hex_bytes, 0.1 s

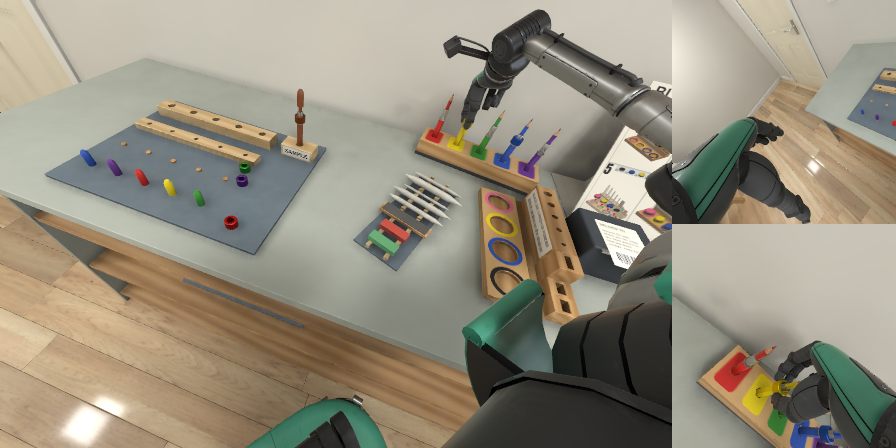R 363 292 612, 12 99 -4, 34 -1 94, 15, tips 16 32 124, 24 62 125, 6 63 126, -10 39 61, -21 39 55. L -451 -83 95, 0 100 0, 76 0 -65, 96, tips 15 12 123, 21 -106 124, 4 -106 125, -13 -107 122, -28 -104 102. Base. Head -32 39. Camera 1206, 9 76 64, 99 -12 0

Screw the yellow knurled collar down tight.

8007FC7FE858808A82FFF800800800800800800800800800800800800800800800800800800800800800000800800800800800800800800800800800800800800800800800800800800
